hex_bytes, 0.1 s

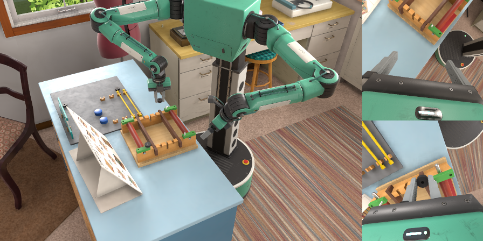R -107 1129 1487, 0 100 0, 98 0 17, 25. L 130 1030 1153, -43 85 31, 57 -1 82, 110. Base. Camera 1267, 0 65 76, 100 0 0

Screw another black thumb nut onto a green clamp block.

7A185E8068007F5757FFF7FC8007FF800800800000800800800
